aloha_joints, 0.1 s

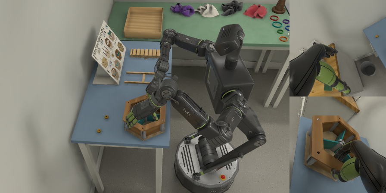R joints 87 45 -90 122 66 -56 34, 425 -53 956, 2 2 -100, 65 76 3, 27, tips 15 25 124, 24 67 125, 6 67 125, -10 43 56, -21 38 54. L joints 125 50 -81 73 87 -97 23, 523 341 1286, -1 0 -100, -100 0 1, 96, tips 15 12 123, 21 -106 124, 4 -106 125, -13 -107 122, -28 -104 102. Torso joints 406. Base. Camera 549 1027 2207, -4 -67 -75, -100 9 -3
[2.178, 0.873, -1.410, 1.279, 1.512, -1.700, 0.399, 1.00, 0.015, 0.012, 0.123, 0.021, -0.106, 0.124, 0.004, -0.106, 0.125, -0.013, -0.107, 0.122, -0.028, -0.104, 0.102, 1.521, 0.784, -1.570, 2.133, 1.159, -0.975, 0.602, 0.28, 0.015, 0.025, 0.124, 0.024, 0.067, 0.125, 0.006, 0.067, 0.125, -0.010, 0.043, 0.056, -0.021, 0.038, 0.054, 0.406, 0.000, 0.000, 0.000]

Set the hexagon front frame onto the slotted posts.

[2.178, 0.873, -1.410, 1.279, 1.512, -1.700, 0.399, 1.00, 0.015, 0.012, 0.123, 0.021, -0.106, 0.124, 0.004, -0.106, 0.125, -0.013, -0.107, 0.122, -0.028, -0.104, 0.102, 1.510, 0.787, -1.574, 2.136, 1.141, -0.966, 0.607, 0.12, 0.018, 0.054, 0.114, 0.022, 0.051, 0.120, 0.005, 0.052, 0.119, -0.010, 0.043, 0.056, -0.020, 0.038, 0.054, 0.406, 0.000, 0.000, 0.000]
